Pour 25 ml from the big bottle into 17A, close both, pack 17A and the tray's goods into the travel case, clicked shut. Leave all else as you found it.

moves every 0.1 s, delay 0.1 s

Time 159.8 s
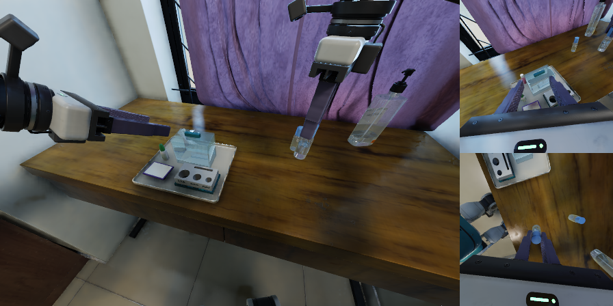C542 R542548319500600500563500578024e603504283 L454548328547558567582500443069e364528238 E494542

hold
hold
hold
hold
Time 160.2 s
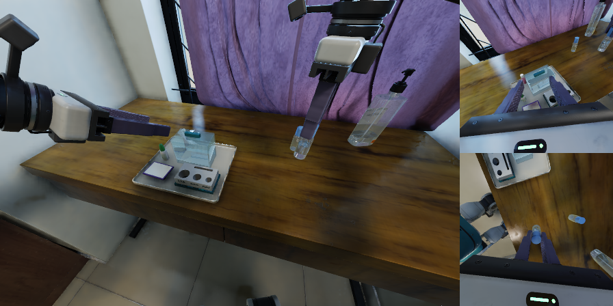C542 R542548319500600500563500578024e603504283 L454548328547558567582500443069e364528238 E494542

hold
hold
hold
hold
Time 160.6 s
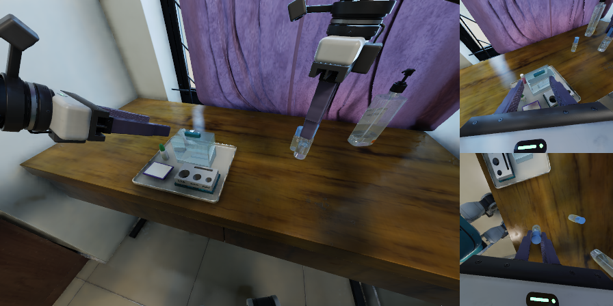C542 R542548319500600500563500578024e603504283 L454548328547558567582500443069e364528238 E494542

hold
hold
hold
hold
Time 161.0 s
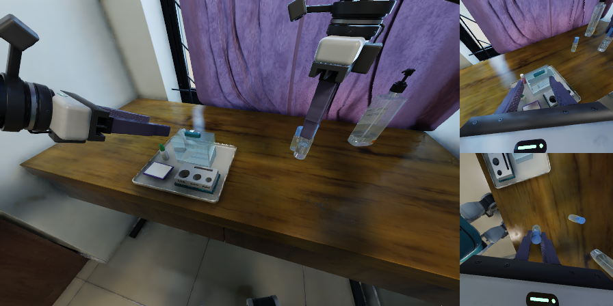C542 R542548319500600500563500578024e603504283 L454548328547558567582500443069e364528238 E494542

hold
hold
hold
hold
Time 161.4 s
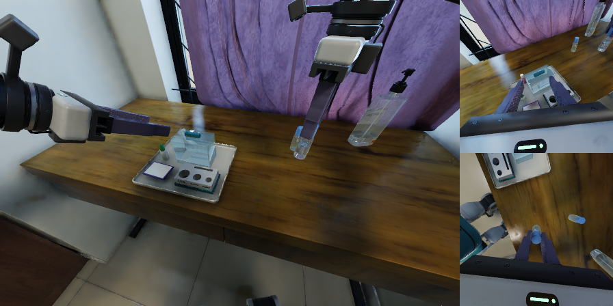C542 R542548319500600500563500578024e603504283 L454548328547558567582500443069e364528238 E494542

hold
hold
hold
hold
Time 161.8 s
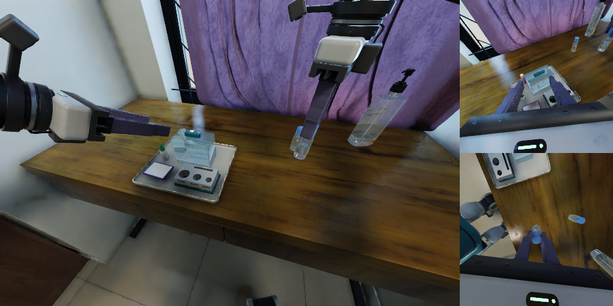C542 R542548319500600500563500578024e603504283 L454548328547558567582500443069e364528238 E494542

hold
hold
hold
hold
